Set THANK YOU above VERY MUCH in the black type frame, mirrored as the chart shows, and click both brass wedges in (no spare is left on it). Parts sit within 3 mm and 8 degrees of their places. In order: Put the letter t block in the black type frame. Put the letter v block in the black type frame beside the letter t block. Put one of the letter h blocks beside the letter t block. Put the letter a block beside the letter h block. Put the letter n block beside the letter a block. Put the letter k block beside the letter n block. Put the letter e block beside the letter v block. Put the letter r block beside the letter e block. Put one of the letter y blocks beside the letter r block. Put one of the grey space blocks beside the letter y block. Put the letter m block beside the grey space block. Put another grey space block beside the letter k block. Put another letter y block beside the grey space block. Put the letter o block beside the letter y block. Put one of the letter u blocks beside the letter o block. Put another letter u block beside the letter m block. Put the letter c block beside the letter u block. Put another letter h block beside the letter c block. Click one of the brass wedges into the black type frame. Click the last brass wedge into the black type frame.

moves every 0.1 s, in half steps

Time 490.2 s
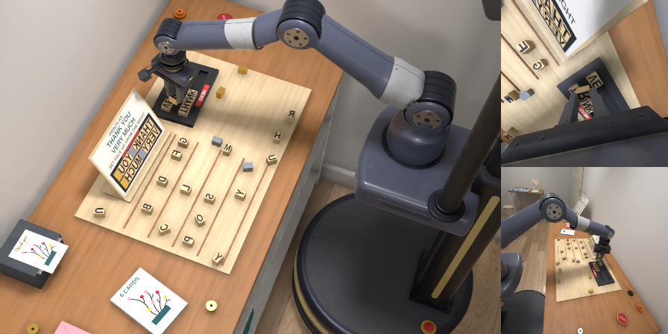C557 R465887555501600500415501553024e540792535

R485506556501442502500
R487514544501464502500
R492518532500484500500
R497516516500494500500
R500512506
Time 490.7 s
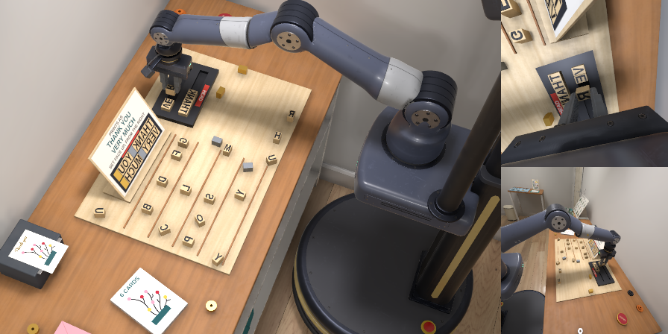C557 R462891564500600500405500531024e538801540

hold
hold
hold
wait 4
R502508499503500510500
R502520499506502517500
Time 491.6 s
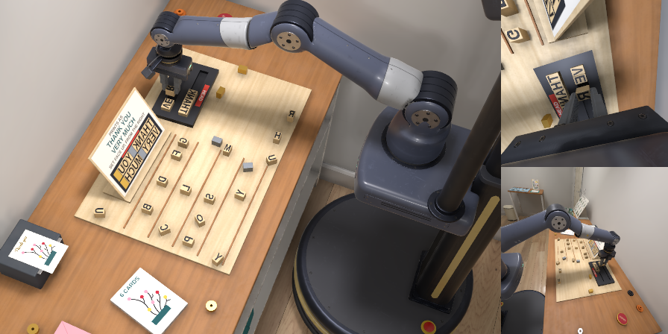C557 R462892564498600501405498531024e538800540

R502522499505502515500
R502522499503500510500
R504514499501500502500
R506508498499500496500
R501508497496500489500
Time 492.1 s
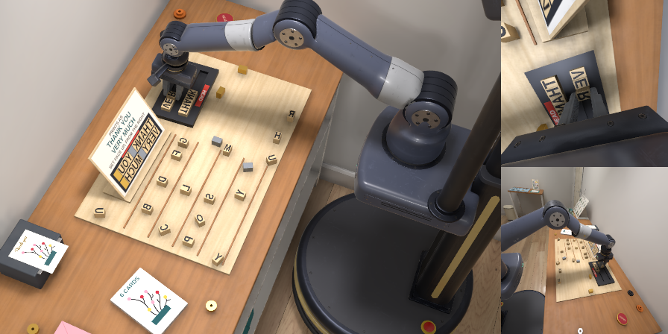C557 R462897564491600503406491532024e539798540

R499510496494500483500
R499510496496500487500
R499504498
R502500499
hold
